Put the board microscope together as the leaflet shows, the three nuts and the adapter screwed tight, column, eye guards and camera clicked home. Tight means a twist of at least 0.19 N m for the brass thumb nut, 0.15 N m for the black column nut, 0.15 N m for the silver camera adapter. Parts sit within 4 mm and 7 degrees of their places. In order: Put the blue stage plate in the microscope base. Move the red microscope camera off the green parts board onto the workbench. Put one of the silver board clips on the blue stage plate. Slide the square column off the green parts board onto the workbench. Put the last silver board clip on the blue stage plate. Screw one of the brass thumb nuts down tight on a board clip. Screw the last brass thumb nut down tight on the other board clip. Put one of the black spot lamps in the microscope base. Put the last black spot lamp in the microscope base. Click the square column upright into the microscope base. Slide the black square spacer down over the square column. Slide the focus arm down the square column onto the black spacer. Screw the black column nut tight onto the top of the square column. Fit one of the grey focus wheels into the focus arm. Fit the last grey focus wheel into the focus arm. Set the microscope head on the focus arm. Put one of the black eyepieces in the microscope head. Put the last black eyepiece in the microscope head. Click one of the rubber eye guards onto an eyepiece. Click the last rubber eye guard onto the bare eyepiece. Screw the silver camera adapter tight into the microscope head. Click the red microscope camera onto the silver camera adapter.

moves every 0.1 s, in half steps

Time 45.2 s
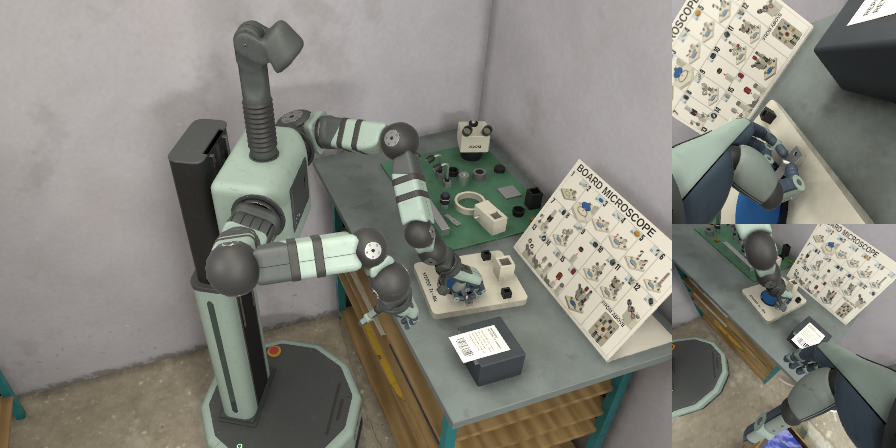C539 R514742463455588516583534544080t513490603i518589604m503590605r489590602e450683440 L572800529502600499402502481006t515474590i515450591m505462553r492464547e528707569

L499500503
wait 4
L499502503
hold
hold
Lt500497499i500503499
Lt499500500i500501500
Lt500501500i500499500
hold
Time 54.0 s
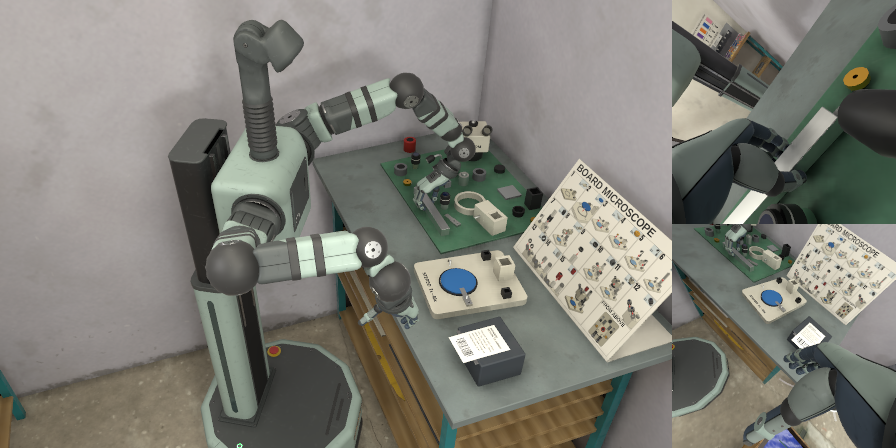C539 R514742463455588515583534544080t513490603i518589604m503590605r489590602e450683440 L557800629501600500596499527022t513478605i518444605m503444606r490444603e536701619

Lt504469486i499518493m500508496
Lt504468486i499519493m501510497
L498496501
L498486501
L498474501
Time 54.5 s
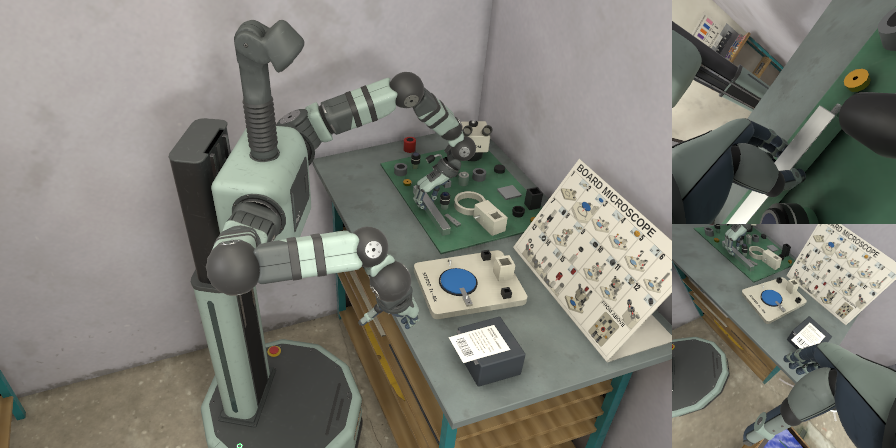C539 R514742464455588515583535544080t513490603i518589604m503590605r489590602e450683440 L557799629501600500596499527019t513476605i516445605m504445605r489445602e536700619

L498466501
L498462501
L496462501
L497468499t501469486m500509496
L497480499
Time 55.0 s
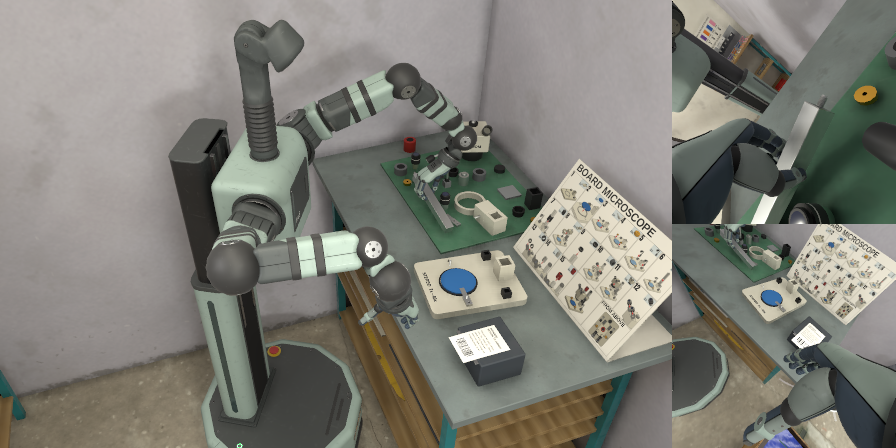C539 R514742464455588515583535544080t513490603i518589604m503590605r489590602e450683440 L557791629501600500596499527019t514476605i516445605m504445606r489446602e533694618

hold
hold
hold
L481490493498492501500
L461482483497482499500
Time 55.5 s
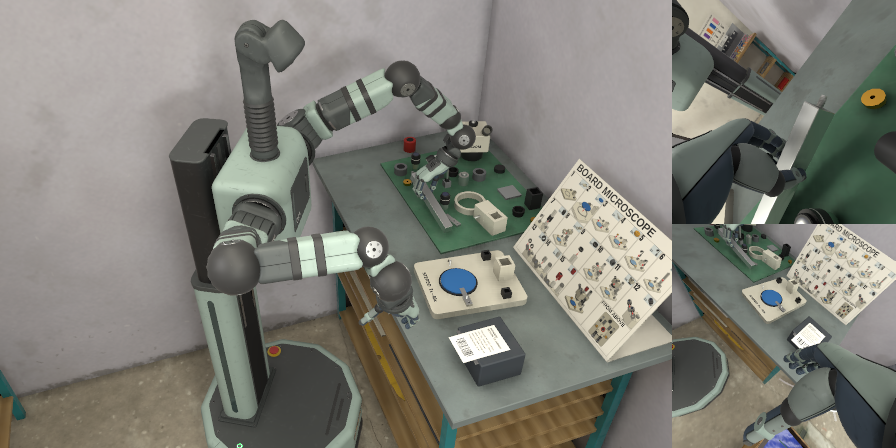C539 R515742464455588515583535544080t513490603i518589604m503590605r489590602e450683440 L554789628501600499595500531019t514476604i516445605m504445606r489446602e533692619

L439484473499472498500
L423490464500462500500
L416496460498458501500
L416500462498458501500t500469486i501520493
L424506466500462500500
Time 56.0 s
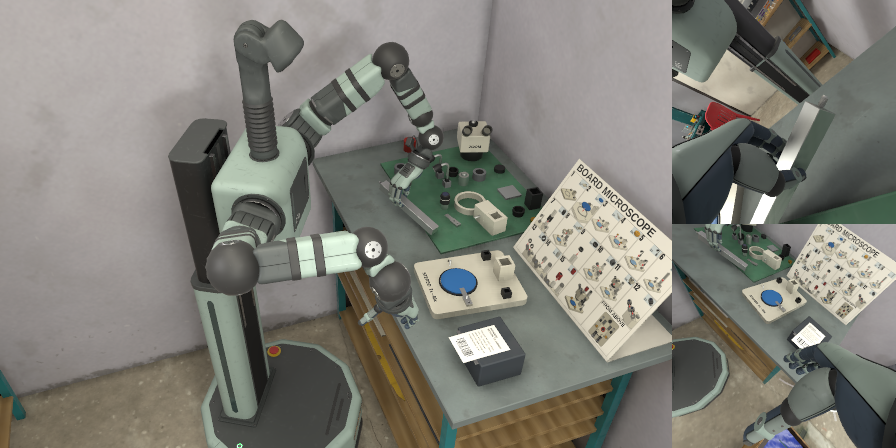C539 R514742463455588515583534544080t513490603i518589604m503590605r489590602e450683440 L536788619501600500580499560019t514476604i517445605m504445606r489446602e526680619

L436514470500468500500
L461526483498482501500
L486534496498494501500
L498532501
L498524501
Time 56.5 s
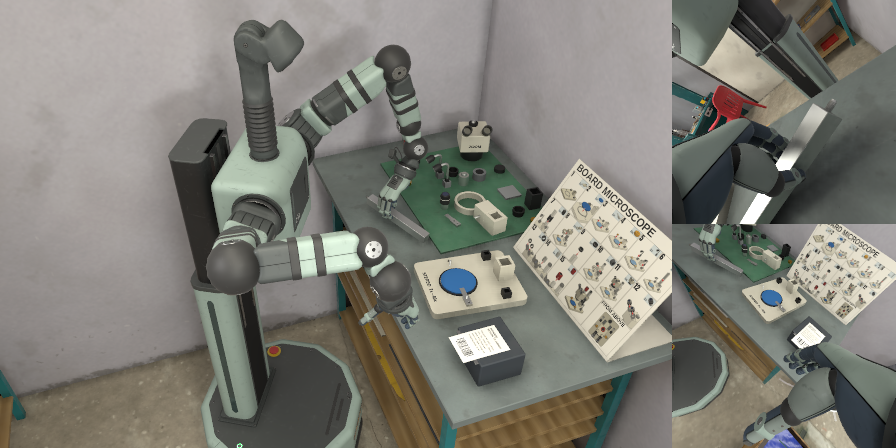C539 R514742464455588515583535544080t513490603i518589604m503590605r489590602e450683440 L528797615501600499570500571019t513477605i519445606m504445605r489445602e527683622

L498520501
L498520501
L498520501
L498516501
L498510501
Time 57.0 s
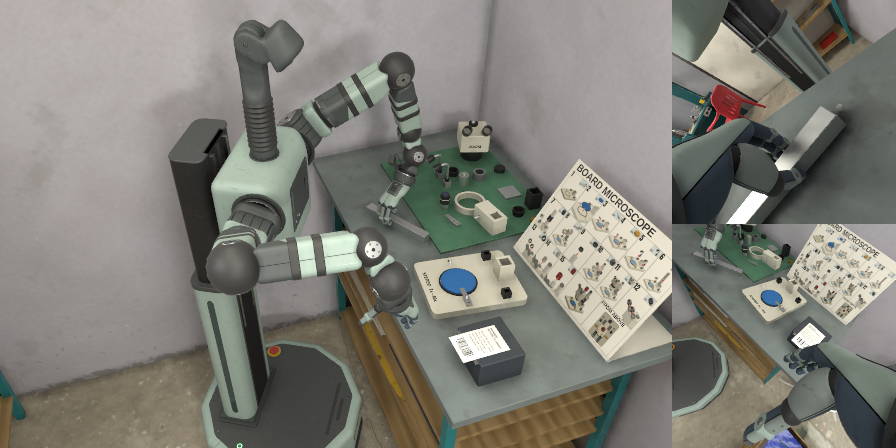C539 R514742464455588515583534544080t513490603i518589604m503590605r489590602e450683440 L527802615501600499570500571019t513477605i519445606m504445605r489445602e530688622

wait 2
Lt499483495i499510497m500505498r500502500
Lt500499500i500500501m500501500r500501500
Lt500501500i500499500m500499500r500499500
hold
Lt500500499i500499499m500499500r500498500
Lm500499500
L498500501t500504500i500495500m500495500r500495500
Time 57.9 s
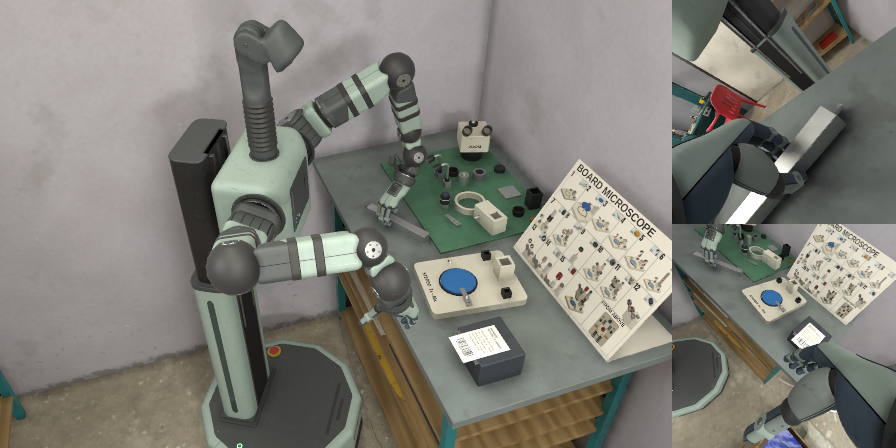C539 R514742463455588515583535544080t513490603i518589604m503590605r489590602e450683440 L527802615501600499570500571024t513480604i519443606m504443605r489443602e530689622

Lt499508500i499492500m500491500r500492500
Lt499507500
Lt499503500i499497500m500496500
Lm499500500
Lm500501500
L498492501
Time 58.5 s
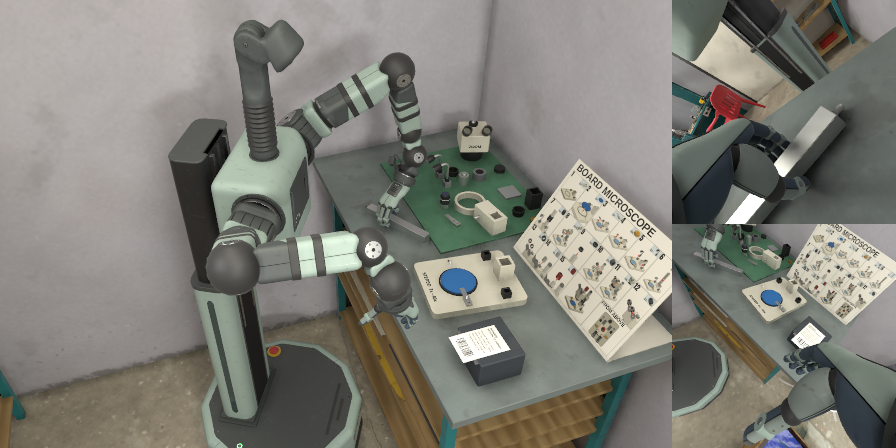C539 R514742463455588515583534544080t513490603i518589604m503590605r489590602e450683440 L527802615501600499570500571038t512486605i518436606m503436605r489436602e530689622

L499480503
L499472503
L498472501
L498478501
hold
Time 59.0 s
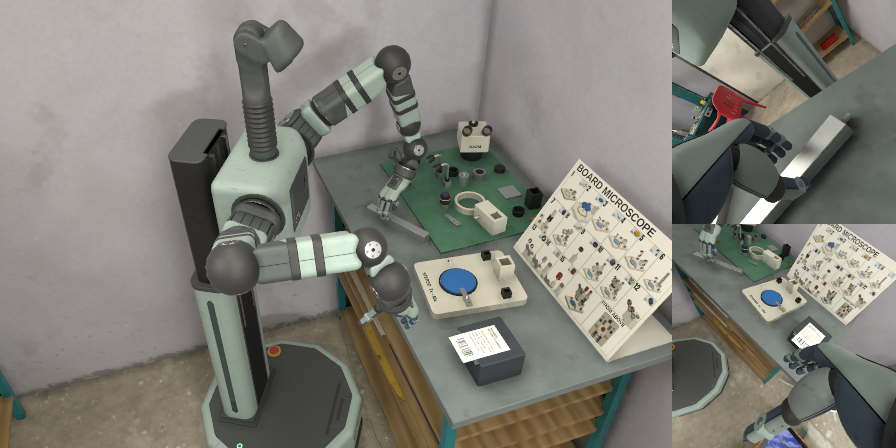C539 R514742463455588515583534544080t513490603i518589604m503590605r489590602e450683440 L527796615501600499570499571037t512486605i518436606m504436605r489436602e527683622

hold
hold
Li499499500
Lt500506501i499493501m500508497r500505498
Lt500514501i497484501m500521483r501519489
Lt500521499i496480498m501526466r502528473
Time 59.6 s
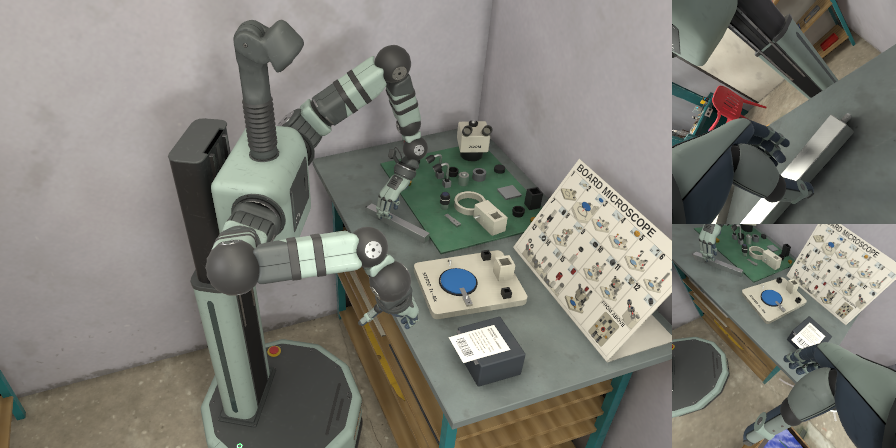C539 R514742463455588515583534544080t513490603i518589604m503590605r489590602e450683440 L527796615501600499570500571045t512495606i516423607m503452594r490449595e527683622

Lt500519498i496483497m502517467r502524461
Lm501506477r501511468
Lr501502481
Lm500501495
Lr500500497
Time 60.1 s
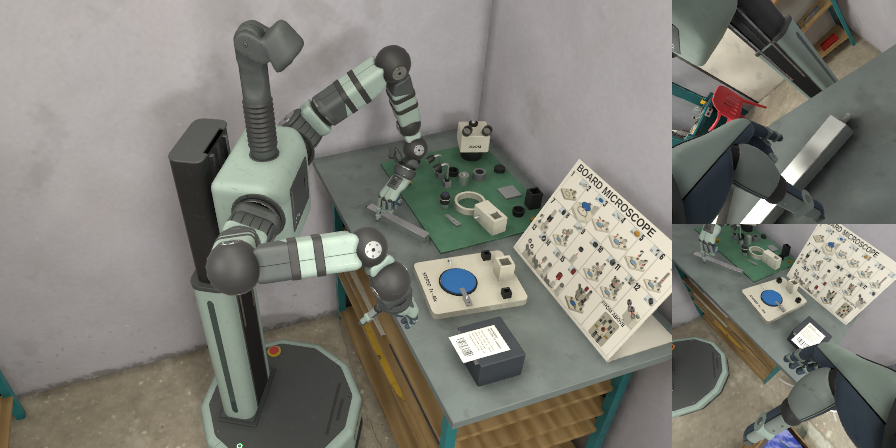C539 R514742463455588515583534544080t513490603i518589604m503590605r489590602e450683440 L527796615501600499570500571060t512510603i513413604m505463564r492466557e527683622

L500498500498498501500t501494501i500502500m500500498
L508492499500486500500t501491500i500506501m500500499
L518486498500468500500t500489496i500508497
L528488497500444500500t500489490i500508492
L541494497500426500500t500489488i500507489e467498576
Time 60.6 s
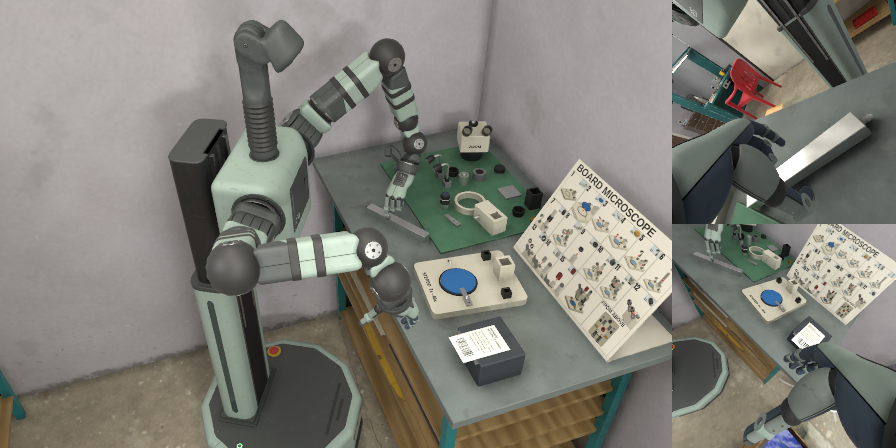C539 R514742463455588516583534544080t513490603i518589604m503590605r489590602e450683440 L533794614501600499544500590039t513496598i513426601m505463563r491466556e524682629

L547498495499416498500t500490490i500506488
L551498494499410498500t500490495i500508493
L550498492500408500500t501490498i501509496
L550498492500408500500t501495499i501510499
L550500492502410499500i501505500
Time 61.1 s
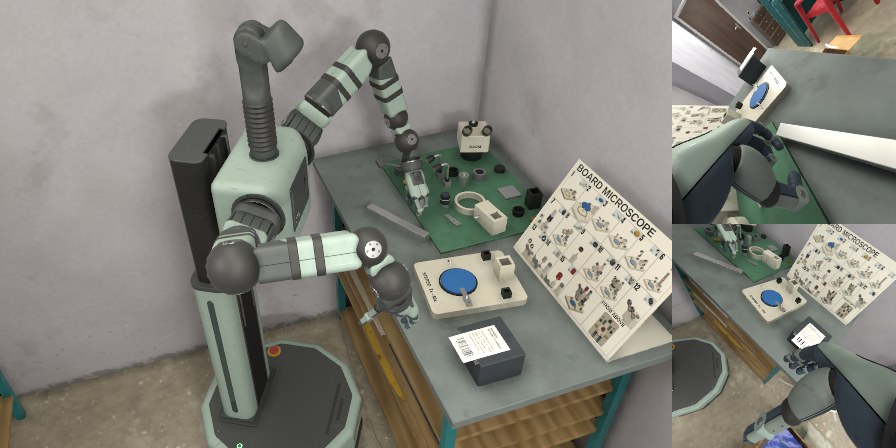C539 R514742464455588515583534544080t513490603i518589604m503590605r489590602e450683440 L547794613501600500462500592019t514483590i514438592m505463563r491466556e516682644

L551500494502410499500i500504500
L551498494499408498500i500502500
L551498494499408498500t500499501
L548500493502412499500t499500500
L546500494502416499500t500497500i501504499m500500499r500500499e533492433
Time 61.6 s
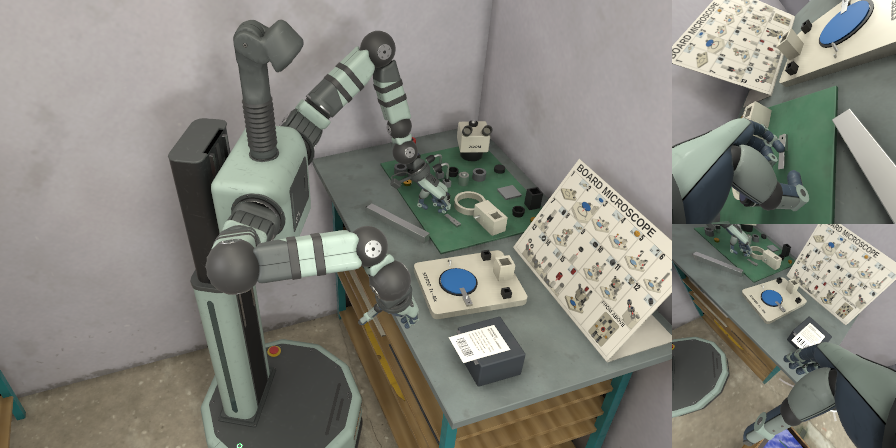C539 R514742464455588515583535544080t513490603i518589604m503590605r489590602e450683440 L561794611500600501406500533017t514482591i514441592m505463562r491466556e519681638

L544498494500418500500t500498500i500501500m501500500e533494420
L542498495500422500500t500497499i500502499m500500499e537496398
L542498495501424497500t500499500i499498500m500500501e535504388
L542498495501424497500
L534500495500434500500
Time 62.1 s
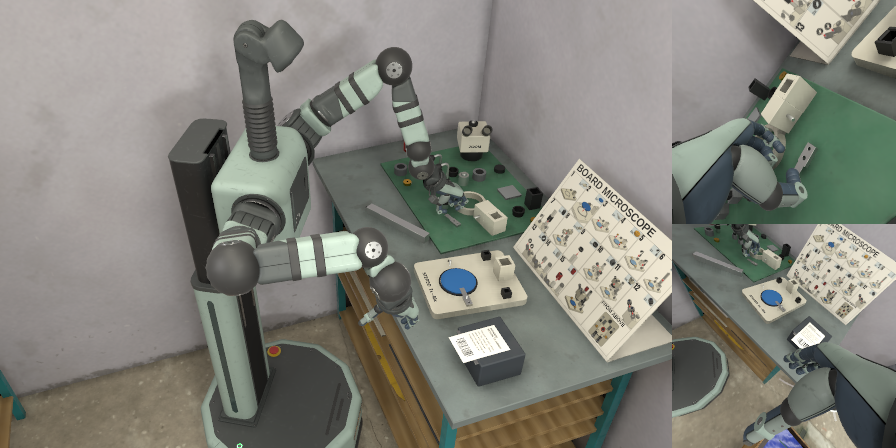C539 R514742463455588515583534544080t513490603i518589604m503590605r489590602e450683440 L573794609500600501407501463015t514480590i514441591m505463563r491466555e527681613

L524500496500452500500
L513500502502470499500
hold
hold
L498500501
hold
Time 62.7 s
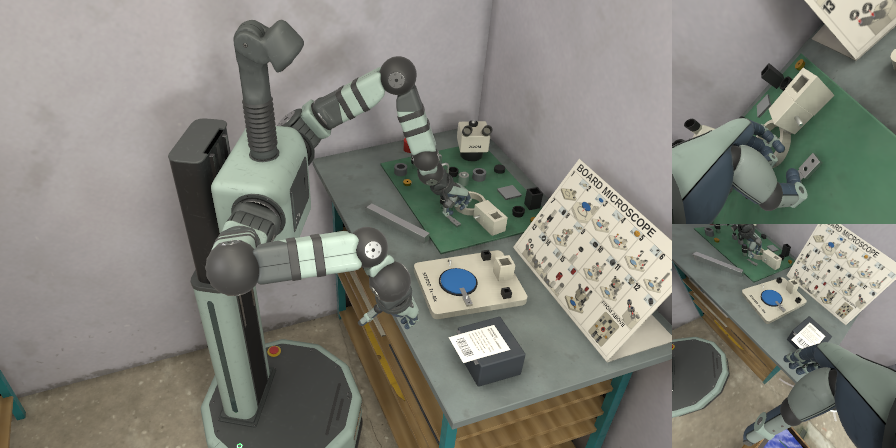C539 R514742463455588515583534544080t513490603i518589604m503590605r489590602e450683440 L575794609500600502415501447015t514480590i514441591m505463563r491466555e529683605

L499504503
L497518503499500498500
L497530503
L498540501499500496500
L498540501
